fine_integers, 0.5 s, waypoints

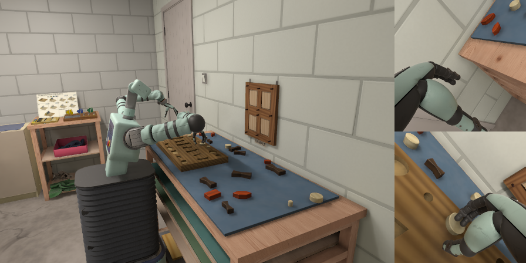R 510 -80 69, 2 0 -100, 100 0 2, 35, tips 12 15 105, 18 63 105, 4 63 104. L 496 460 146, 0 -1 -100, -97 25 0, 81, tips 13 10 103, 18 -89 104, 3 -90 105. Base. Camera -102 -1505 568, 37 89 -27, 92 -40 -3
51004,-8024,6945,22119,22174,186,3509,1216,1520,10455,1815,6273,10459,368,6304,10449,49635,45970,14556,19136,-24824,53,8060,1270,1035,10330,1782,-8905,10425,344,-8954,10525,0,0,0

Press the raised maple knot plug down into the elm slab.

51010,-8089,5650,22203,22246,-55,3864,1260,1370,10457,1687,6661,10648,347,6650,10633,49809,45895,14511,19133,-24817,31,8060,1270,1035,10330,1782,-8905,10425,344,-8954,10525,1,-10,0
